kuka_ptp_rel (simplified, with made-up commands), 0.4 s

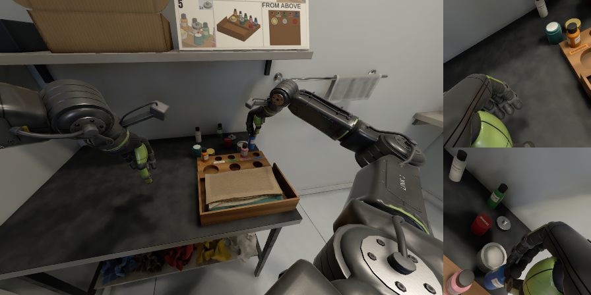R joints 88 81 -69 99 73 -76 32, 488 -470 124, 3 1 -100, 97 -23 3, 13, tips 14 33 125, 24 61 125, 6 61 125, -10 43 56, -22 42 51. L joints 130 15 -109 101 -79 61 -108, 439 -46 160, -16 -6 -99, -96 25 14, 46, tips 15 -16 124, 21 -77 125, 4 -78 125, -13 -78 122, -28 -80 109. Torso joints 239. Base. Head -33 35. Camera 95 -51 444, 68 -45 -58, -55 -84 0

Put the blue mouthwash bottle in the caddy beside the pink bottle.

R: PTP_REL {A1 -1.52, A2 5.90, A3 0.17, A4 6.31, A5 1.35, A6 1.48, A7 1.27}
R: GRIP(0.1)
L: PTP_REL {A1 -0.04, A2 0.00, A3 -0.01, A4 -0.05, A5 0.00, A6 -0.01, A7 -0.05}
L: GRIP(46.2)
